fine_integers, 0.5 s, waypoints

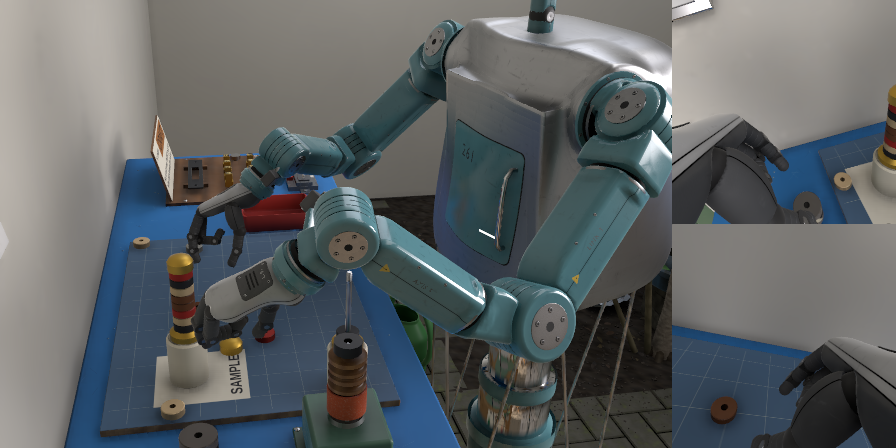R 536 -195 86, 23 36 -91, 84 -54 0, 32, tips 16 14 124, 15 79 125, 6 43 74. L 605 203 187, 0 -42 -91, -100 -1 0, 31, tips 15 -15 124, 16 -78 125, 6 -43 74. Base. Camera 784 952 696, -35 -84 -42, -93 38 1
53610,-19458,8597,-25261,-13852,-5622,3164,1577,1436,12432,1542,7857,12523,649,4343,7375,60473,20285,18738,19853,-19740,4397,3121,1524,-1468,12404,1563,-7829,12484,614,-4348,7419,0,0,0

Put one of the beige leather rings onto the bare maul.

58695,-35943,6764,-29287,-5992,-6460,3197,1578,1418,12434,1548,7790,12512,651,4377,7338,60479,20292,18705,19854,-19741,4390,3132,1529,-1455,12402,1567,-7837,12482,614,-4276,7422,3,-1,0
